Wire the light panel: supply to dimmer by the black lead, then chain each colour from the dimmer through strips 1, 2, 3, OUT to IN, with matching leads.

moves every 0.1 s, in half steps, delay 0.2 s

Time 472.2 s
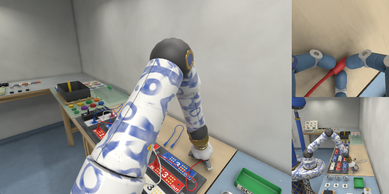C521 R575628381537588529588476459016t500484631i514508631m487509631e516506333

hold
hold
R500498500
R502496499
R501492497498498501500t500499500m499501500
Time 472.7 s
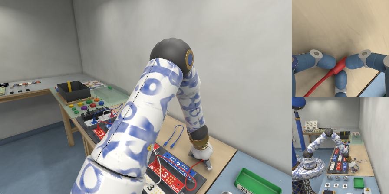C521 R575628381537588529588476459016t500484631i514508631m487509631e516506333

R501492497498496501500t500498501i501501501m498501501
R501494497i502501502m498501501
Rm498500501
hold
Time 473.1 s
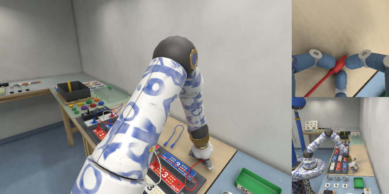C521 R575627381537588529589476461019t500482632i515509631m486509632e518505331

hold
hold
hold
R500502500
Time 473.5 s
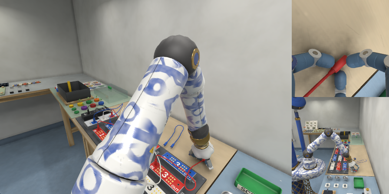C521 R575627381537588529589476461020t500482632i516509632m484509632e518505331

R499506498
R497510499500502500500
R497512499
R498512501
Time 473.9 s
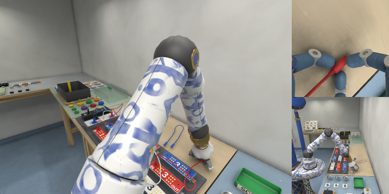C521 R575628380537588529589476461020t500482632i516509632m484509632e517505332

R500498500t500499501m499500501
hold
Rt500498501m498500501
Rt500499500m499500500
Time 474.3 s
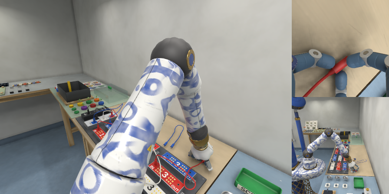C521 R574628381537588529589476460021t500482632i516509632m485509632e517505332

hold
hold
R499508498
R499514498
Rt500500501
